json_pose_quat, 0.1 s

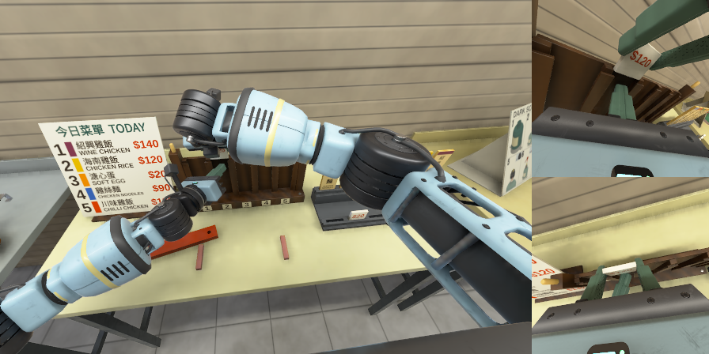R 643 72 1031, 64 0 -77, 1 -100 0, 51. L 633 71 964, 88 -46 -10, -40 -85 34, 0. Base. Head -7 44. Camera 173 -9 1362, 71 -8 -69, -11 -99 0
{"right": {"position": [0.643, 0.072, 1.031], "rotation": [0.001, -0.941, -0.004, -0.339], "gripper": 0.051}, "left": {"position": [0.633, 0.071, 0.964], "rotation": [0.270, 0.741, -0.049, 0.613], "gripper": 0.000}, "base": [0.000, 0.000, 0.000], "head": [-0.114, 0.768]}

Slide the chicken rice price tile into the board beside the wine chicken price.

{"right": {"position": [0.644, 0.071, 1.023], "gripper": 0.040}}
